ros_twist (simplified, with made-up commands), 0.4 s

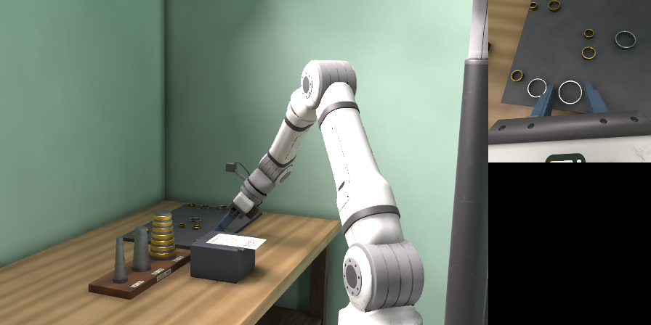R 544 -398 28, 62 14 -77, 22 -97 0, 48. Base. Camera -77 1003 465, 36 -92 -17, -93 -37 2

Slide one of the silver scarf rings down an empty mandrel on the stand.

twist: {linear: {x: 0.000, y: 0.000, z: 0.000}, angular: {x: 0.00, y: 0.00, z: 0.00}}
gripper: {position: 0.031}
cmd_vel: {linear: {x: 0.000, y: 0.000}, angular: {z: 0.000}}
